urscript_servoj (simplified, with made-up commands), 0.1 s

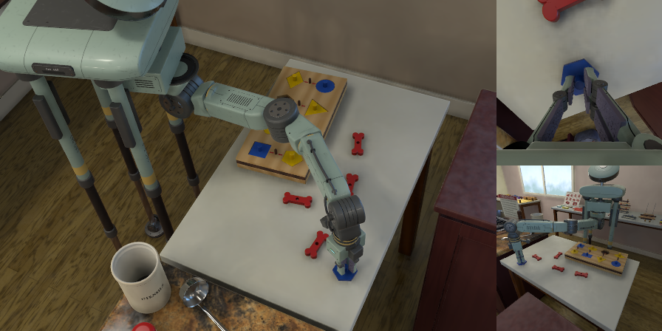R joints 15 101 94 46 -100 -95 -19, 765 -420 30, 0 0 -100, 67 75 0, 14. Torso joints 617. Base. Camera 850 -1255 1501, -22 59 -78, 97 22 -10
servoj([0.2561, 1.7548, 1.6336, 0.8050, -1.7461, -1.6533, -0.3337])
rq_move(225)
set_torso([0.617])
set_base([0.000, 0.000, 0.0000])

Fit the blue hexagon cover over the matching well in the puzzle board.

servoj([0.2423, 1.7674, 1.6235, 0.8251, -1.7505, -1.6651, -0.3423])
rq_move(237)
